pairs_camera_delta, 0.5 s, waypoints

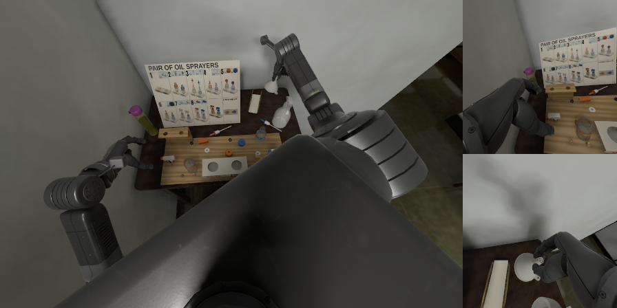R 220 -381 770, -15 38 91, 61 -69 39, 10, tips 16 34 124, 24 58 125, 6 60 125, -10 43 57, -22 41 51. L -298 1 531, 32 9 94, 44 86 -24, 81, tips 15 0 126, 24 -96 126, 6 -98 125, -10 -40 65, -21 -39 59. Base. Head -36 64. Camera 1452, 0 -43 -90

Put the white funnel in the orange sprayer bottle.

R: position x=-81 y=+36 z=-82 rotation rx=+7.2 ry=-25.3 rz=-6.9 grip=-9 thumb thumb_x=+0 thumb_y=+5 thumb_z=-2 index index_x=-1 index_y=-1 index_z=-1 middle middle_x=+0 middle_y=-4 middle_z=-2 ring ring_x=+0 ring_y=+1 ring_z=+0 little little_x=+0 little_y=+0 little_z=+0 | L: position x=+41 y=-50 z=-11 rotation rx=+23.6 ry=+21.0 rz=-14.7 grip=+6 thumb thumb_x=+0 thumb_y=+5 thumb_z=-1 index index_x=+0 index_y=-3 index_z=-1 middle middle_x=+1 middle_y=+0 middle_z=+0 ring ring_x=+0 ring_y=+0 ring_z=+1 little little_x=+0 little_y=+0 little_z=+1 | base forward=+0 left=+0 turn_left=+0.0 | head pan=+0.2 tilt=-0.1
